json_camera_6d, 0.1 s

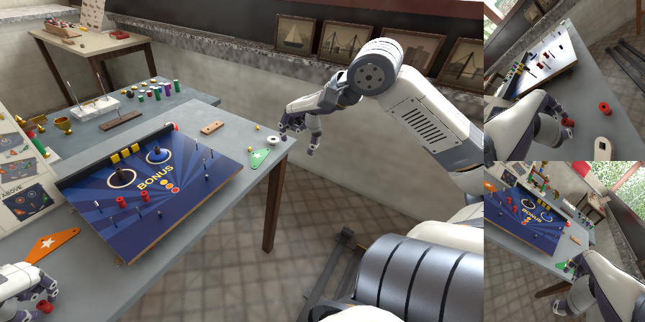R 129 -43 556, 0 76 65, -71 -46 54, 38, tips 15 11 125, 15 83 126, 6 43 74, -10 40 66, -22 39 60. L -386 279 460, 0 76 65, -39 60 -70, 8, tips 15 -31 125, 15 -63 126, 6 -44 74, -10 -40 66, -22 -39 59. Base. Head -39 40. Camera 1334, 0 -76 -65
{"right": {"position": [0.129, -0.043, 0.556], "rotation": [-0.707, 0.459, -0.538, -0.708, -0.457, 0.539], "gripper": 0.038, "thumb": [0.015, 0.011, 0.125], "index": [0.015, 0.083, 0.126], "middle": [0.006, 0.043, 0.074], "ring": [-0.010, 0.040, 0.066], "little": [-0.022, 0.039, 0.060]}, "left": {"position": [-0.386, 0.279, 0.460], "rotation": [0.921, 0.256, -0.295, -0.390, 0.599, -0.700], "gripper": 0.008, "thumb": [0.015, -0.031, 0.125], "index": [0.015, -0.063, 0.126], "middle": [0.006, -0.044, 0.074], "ring": [-0.010, -0.040, 0.066], "little": [-0.022, -0.039, 0.059]}, "base": [0.000, 0.000, 0.000], "head": [-0.689, 0.704]}

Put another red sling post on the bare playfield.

{"right": {"position": [0.129, -0.043, 0.556], "rotation": [-0.707, 0.459, -0.538, -0.708, -0.457, 0.539], "gripper": 0.038, "thumb": [0.015, 0.011, 0.125], "index": [0.015, 0.083, 0.126], "middle": [0.006, 0.043, 0.074], "ring": [-0.010, 0.041, 0.065], "little": [-0.021, 0.039, 0.060]}, "left": {"position": [-0.386, 0.279, 0.460], "rotation": [0.921, 0.256, -0.294, -0.390, 0.599, -0.700], "gripper": 0.000, "thumb": [0.015, -0.037, 0.125], "index": [0.016, -0.056, 0.126], "middle": [0.006, -0.044, 0.074], "ring": [-0.010, -0.040, 0.066], "little": [-0.021, -0.039, 0.059]}, "base": [0.000, 0.000, 0.000], "head": [-0.689, 0.703]}
